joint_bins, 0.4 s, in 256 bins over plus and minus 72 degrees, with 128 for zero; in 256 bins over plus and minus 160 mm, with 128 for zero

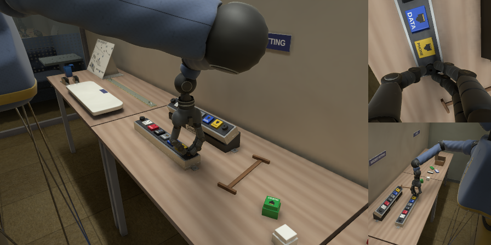R joints 69 49 -96 113 -75 -21 171, 606 -255 853, 0 0 -100, 95 -32 0, 13, tips 0 -19 176, 15 18 178, -15 15 177. Torso joints 865. Base. Camera 92 -992 1396, 51 75 -43, 82 -58 -4

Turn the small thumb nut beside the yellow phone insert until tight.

128 128 128 128 128 128 128 37 128 109 135 128 144 133 128 140 132 128 128 128 128
